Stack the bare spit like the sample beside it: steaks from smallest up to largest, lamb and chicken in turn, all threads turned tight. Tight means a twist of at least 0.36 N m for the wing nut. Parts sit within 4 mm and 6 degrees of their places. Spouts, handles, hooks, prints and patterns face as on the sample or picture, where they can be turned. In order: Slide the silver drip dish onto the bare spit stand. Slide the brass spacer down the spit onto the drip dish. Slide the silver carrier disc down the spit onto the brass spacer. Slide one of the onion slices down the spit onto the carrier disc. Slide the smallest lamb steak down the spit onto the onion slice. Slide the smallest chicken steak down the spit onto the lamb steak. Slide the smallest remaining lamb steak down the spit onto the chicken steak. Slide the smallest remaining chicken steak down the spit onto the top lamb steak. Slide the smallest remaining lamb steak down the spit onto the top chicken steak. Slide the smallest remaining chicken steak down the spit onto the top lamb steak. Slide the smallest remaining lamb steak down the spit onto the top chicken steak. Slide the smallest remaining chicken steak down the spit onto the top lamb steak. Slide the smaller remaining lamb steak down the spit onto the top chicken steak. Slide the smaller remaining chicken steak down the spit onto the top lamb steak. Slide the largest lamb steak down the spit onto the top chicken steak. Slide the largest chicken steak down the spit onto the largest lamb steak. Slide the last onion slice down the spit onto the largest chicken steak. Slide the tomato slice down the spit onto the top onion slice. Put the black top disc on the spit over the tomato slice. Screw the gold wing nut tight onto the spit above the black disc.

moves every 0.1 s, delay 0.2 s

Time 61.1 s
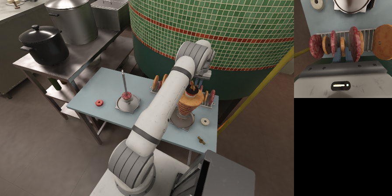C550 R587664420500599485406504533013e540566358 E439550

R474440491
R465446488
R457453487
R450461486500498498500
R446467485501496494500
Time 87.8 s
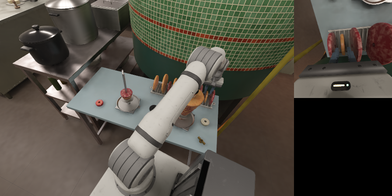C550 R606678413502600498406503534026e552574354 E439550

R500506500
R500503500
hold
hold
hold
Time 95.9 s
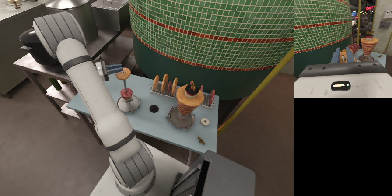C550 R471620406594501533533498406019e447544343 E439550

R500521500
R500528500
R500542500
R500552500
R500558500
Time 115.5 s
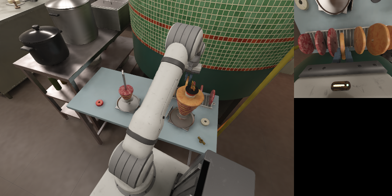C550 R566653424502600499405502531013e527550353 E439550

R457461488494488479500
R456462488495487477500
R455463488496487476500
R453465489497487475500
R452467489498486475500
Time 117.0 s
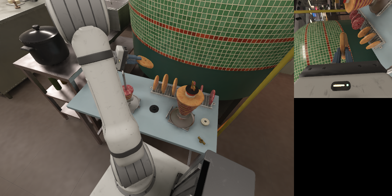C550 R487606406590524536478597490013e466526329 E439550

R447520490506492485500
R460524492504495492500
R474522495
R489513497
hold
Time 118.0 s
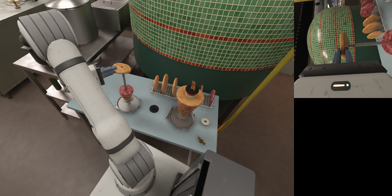C550 R462616401587500549500600499013e445539335 E439550

R501517501500500499500
R500520500
R500521500
R500519500500500500509
R500512500
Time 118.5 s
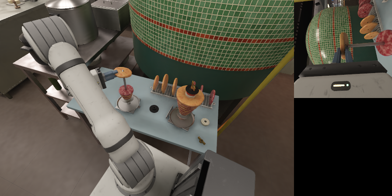C550 R462625402587499549501600499013e441545339 E439550

R500505500
hold
hold
hold
R491500494
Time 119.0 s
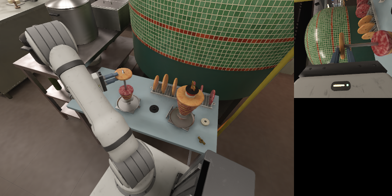C550 R462629402587499549501600499022e440547341 E439550

R482498489499500500500
R478492487494501498500
R481485489488501495500
R491480494478502490500
R500478499469503486497
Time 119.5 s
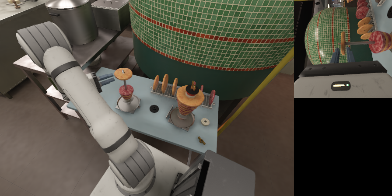C550 R454626397587501549505599490022e437546336 E439550

R506479503463504484500
R509482505462503483500
R512485506462503483500
R515489507461503482500
R517492509461503482500
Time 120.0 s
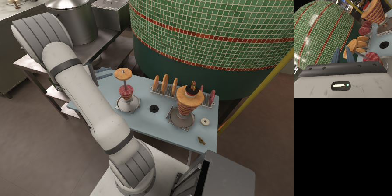C550 R457616398591504541527569433019e443540334 E439550

R519496511462503483500
R523503513465503485500
R525510515471503487500
R520518512483501492500
R512523507494500497500
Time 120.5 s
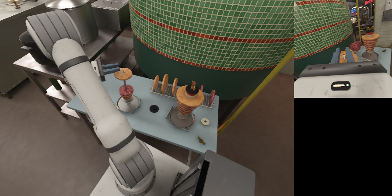C550 R469616405594502533533501406019e447542340 E439550

R505520502
R502518501
R501522500
R500532499
R500548500
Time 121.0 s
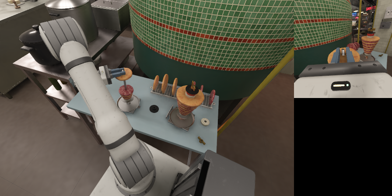C550 R471626407594501533533499406019e445548347 E439550

R500558500
R500556499
R501549499
R501536499
R500524499
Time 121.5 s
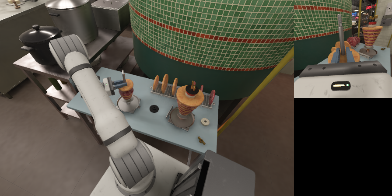C550 R471652407594500534534499406019e438566356 E439550

R500513499
hold
hold
R491502496
R481496493
R470486488
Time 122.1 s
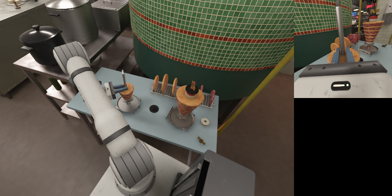C550 R471655407594500533533499406019e436570358 E439550

R469474486500500500507
R479459482500501501500
R492448480500503502500
R513445480500510505500
R532449483501518509500
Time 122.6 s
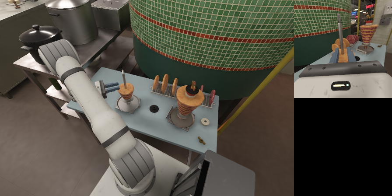C550 R459642399594502533533499406026e434557346 E439550

R546458486502525514500
R552467487504530517500
R557476489506531518500
R559483493507531518500
R560489495509531518500
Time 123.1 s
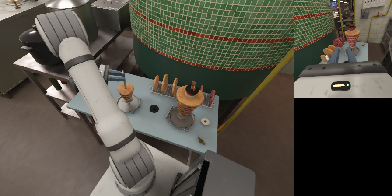C550 R479619391597524494493506400026e458536341 E439550

R560494498510530517500
R560499500512529516500
R560502502514529516500
R559505504516528515500
R559508505517528514500
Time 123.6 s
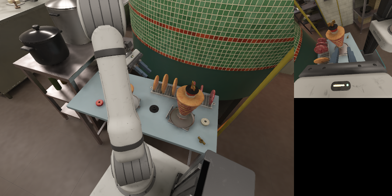C550 R510616389568557454438511422026e485530341 E439550

R558511507518527512500
R559514509519527511500
R558516511520527509500
R558518512522527507500
R558520513523526505500
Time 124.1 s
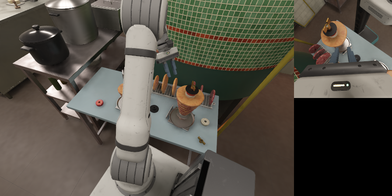C550 R541621393525585454406510468026e508531340 E439550

R559521514523525504500
R559524515522525503500
R558526516521523501500
R557528515516517499500
R557529513510511499500
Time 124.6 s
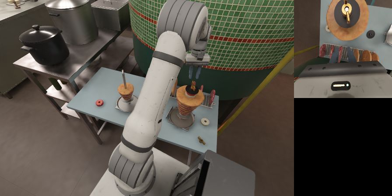C550 R573633401501599486402504519026e528537339 E439550

R555533512505505499500
R553536512
R550540511
R545544510
R531542507
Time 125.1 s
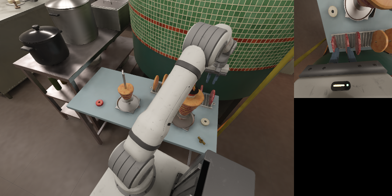C550 R603649407501600499406501533026e547557346 E439550

R516534505
R505519503
R500507501
hold
R498500500500500500500
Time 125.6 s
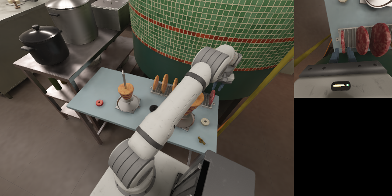C550 R615665410501600499406502533026e554571350 E439550

R499502500
R500508500
R500515500
R500520500
R500520500
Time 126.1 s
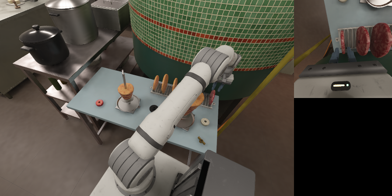C550 R615667410501600499406502533026e555572350 E439550

R500516500
R500511500500500500485
R500506500
R500502500
R500501500
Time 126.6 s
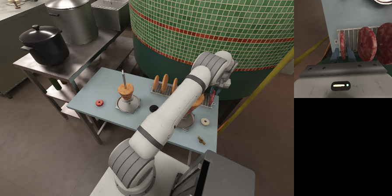C550 R615676410501600499406502533026e556577351 E439550

hold
hold
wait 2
R500487500
R501473500501500501500
R501458500
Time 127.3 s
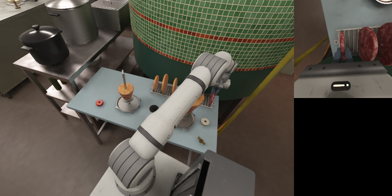C550 R615676410501600499406502533013e556576351 E439550

R499452499500499500500
R488448499498496494500
R474450498496492487500
R460455498494488480500
R453462498494486475500
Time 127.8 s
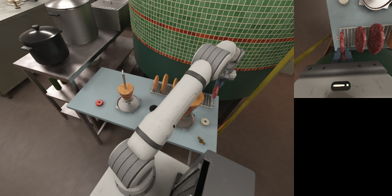C550 R611653409506600498405507529013e546558347 E439550

R449467498495485472500
R447469498496484471500
R445472498498484471500
R444474499499485471500
R443475499501485471500
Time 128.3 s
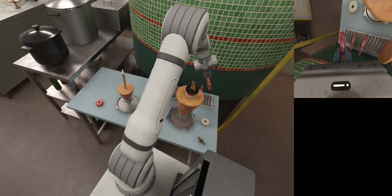C550 R586634408553585498415553502013e517533339 E439550

R443476500503484471500
R442478500505484472500
R441478501507485472500
R439479501509485472500
R437480501510485473500
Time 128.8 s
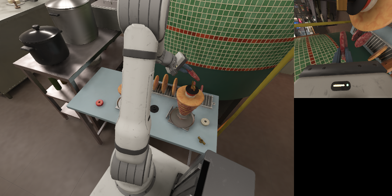C550 R555622407586546522456589487013e495525334 E439550

R436483500510486476500
R436485499509488481500
R436488497506493488500
R436491496
R436495495500500498500
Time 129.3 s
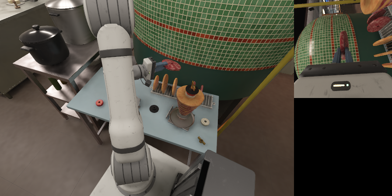C550 R521612406587503549498600498013e477529337 E439550

R436497495
R436499495500501500500
R436501495
R436506495
R439510495
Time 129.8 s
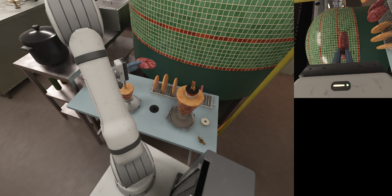C550 R487610403587499550501600500013e459531334 E439550

R451514496
R466515497
R483511499
hold
hold
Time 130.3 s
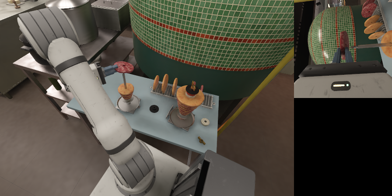C550 R461615401587499550501600499013e445539334 E439550

hold
hold
hold
R500506500
R501513500
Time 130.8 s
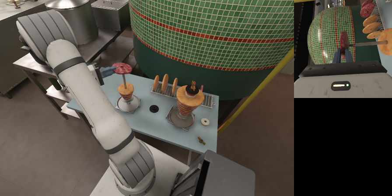C550 R461616401587500549501600499013e444539335 E439550

R500519501
R500521501
R500521500
R501519499500500500509
R501512499
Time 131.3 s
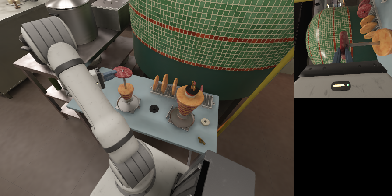C550 R461625401587500549501600499013e440545339 E439550

hold
R500501500
hold
hold
hold
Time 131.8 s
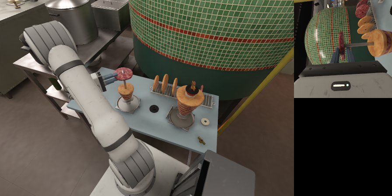C550 R461629401587500549501600499022e439547341 E439550

hold
hold
R491499495
R482498490499500499500
R478492487494501497500
